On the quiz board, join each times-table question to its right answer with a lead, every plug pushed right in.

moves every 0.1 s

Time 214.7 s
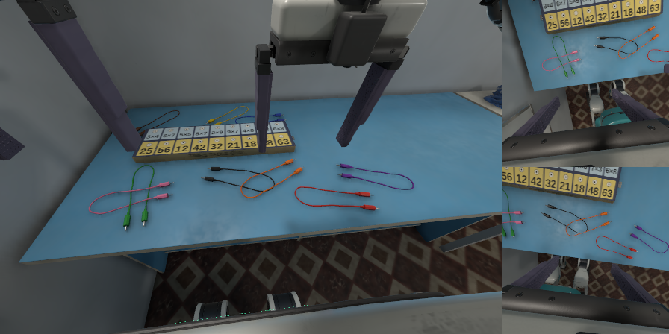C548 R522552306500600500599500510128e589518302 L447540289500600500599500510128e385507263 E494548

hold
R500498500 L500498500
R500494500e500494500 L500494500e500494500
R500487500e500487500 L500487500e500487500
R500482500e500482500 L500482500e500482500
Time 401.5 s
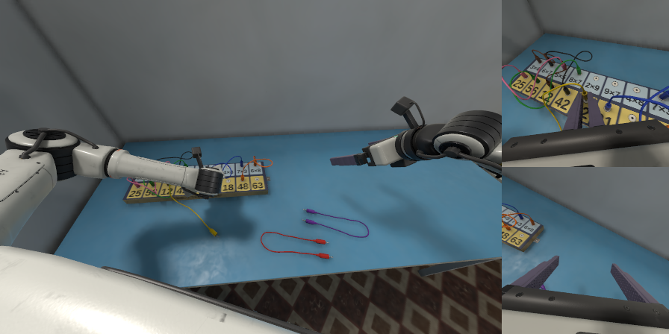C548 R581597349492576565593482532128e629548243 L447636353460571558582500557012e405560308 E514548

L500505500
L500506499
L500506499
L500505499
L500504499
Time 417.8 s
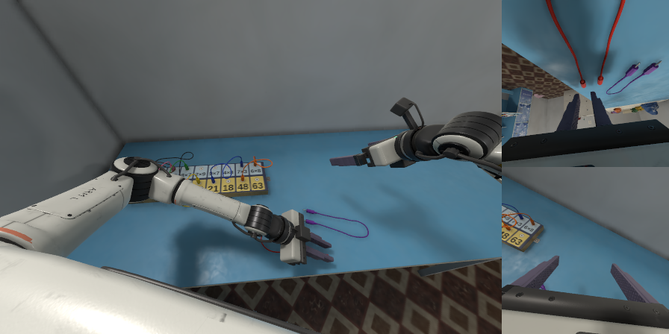C548 R581598349492576565593482532128e629548243 L559642287581558487515500599027e435579309 E514548

L491476513495495501500
L481471527490491502500
L472471538486488503500
L468475542485487503500
L467481541486487503500
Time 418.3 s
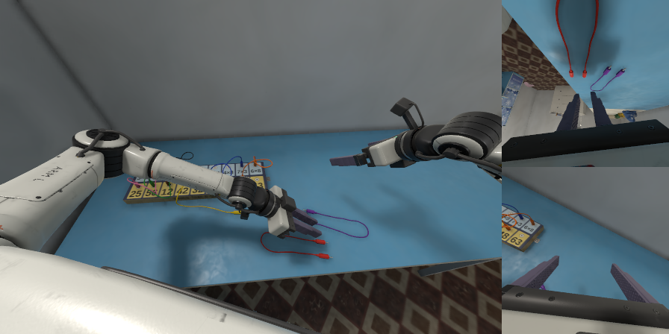C548 R581598349492576565593482532128e629548243 L548628303580559491497520598027e423562314 E514548

L465486539488489503500e473468500
L463489536490490502500
L457493535492492502500
L451497534495494502500
L446503527500497501500
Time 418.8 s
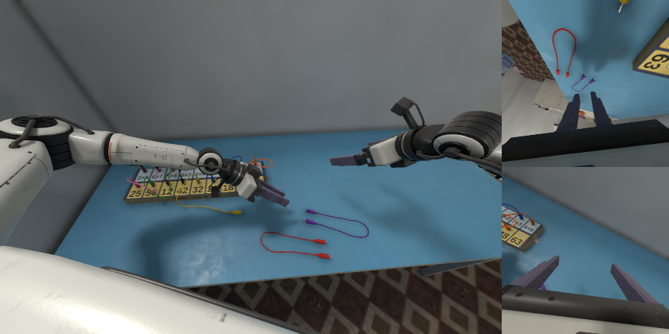C548 R581597349492576565593482532128e629548243 L525623324579561495478536591027e404555308 E514548

L444508519505501500500
L446515510511506499500
L450520502516509498500
L457525495518511497500
L464528490518512497500
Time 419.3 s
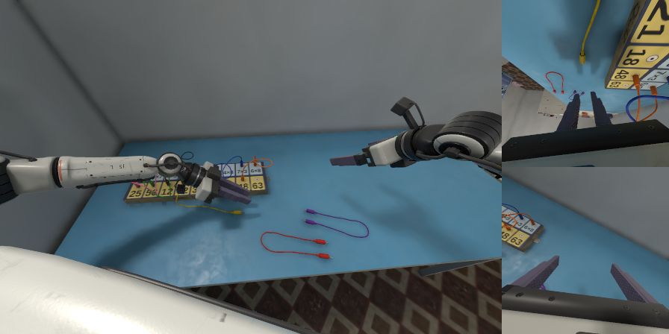C548 R581597349492576565593482532128e629548243 L497631328580559499490515598027e384561291 E514548

L475528491514509498500
L486524494510506498500
L494516497
L499507498
L500502500
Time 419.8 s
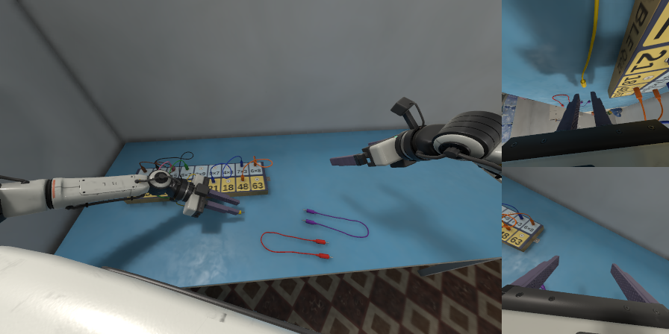C548 R581597349492576565593482532128e629548243 L489642325582557500499500600027e381567285 E514548

L500501500
hold
hold
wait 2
L500509500500501500500
L499518500
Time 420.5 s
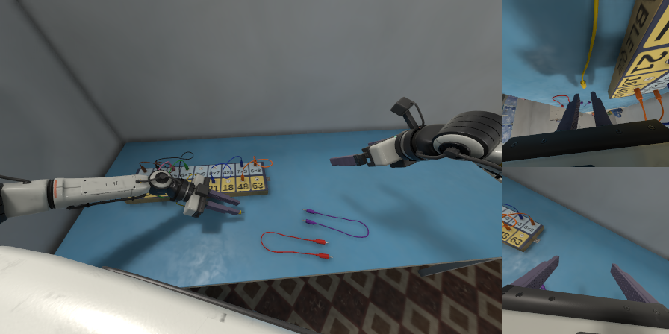C548 R581597349492576565593482532128e629548243 L489643325582557500500500600027e382568285 E514548

L499517500
L500511500
L500506500
hold
hold
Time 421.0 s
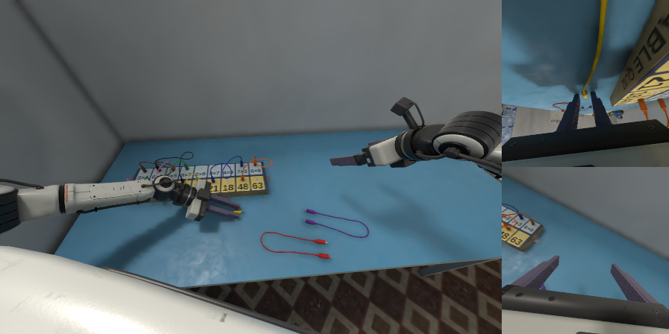C548 R581597349492576565593482532128e629548243 L489649325582557500500500600027e384571285 E514548

L500500500500500501473
hold
hold
hold
hold
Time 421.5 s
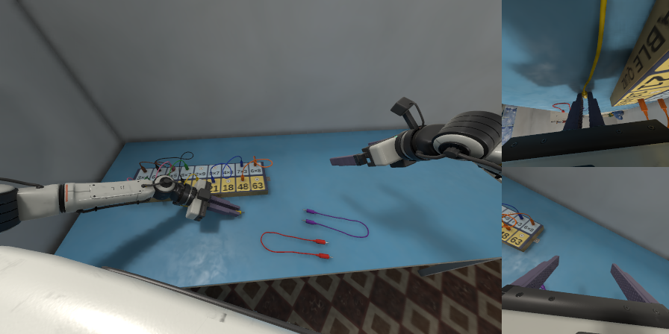C548 R581597349492576565593482532128e629548243 L489649325582558500500500600012e384571285 E514548

hold
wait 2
L499486502503501500500
L499471505506503501500
L497456512514507504500e490471503
L495447519524511507500e489465502
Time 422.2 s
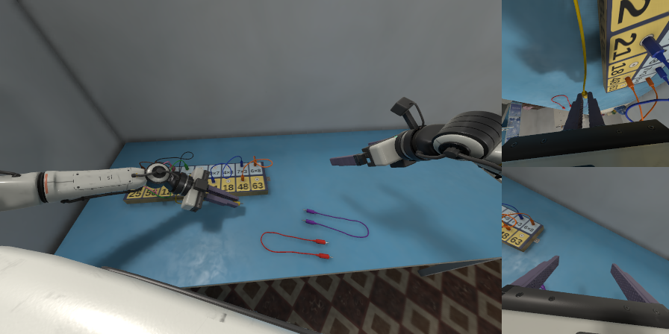C548 R581597349492576565593482532128e629548243 L488634329579561504508483598012e380563285 E514548

L493445524531515510500
L492449528534519512500
L492455531535521515500
L492460533536522517500
L491466534536524519500
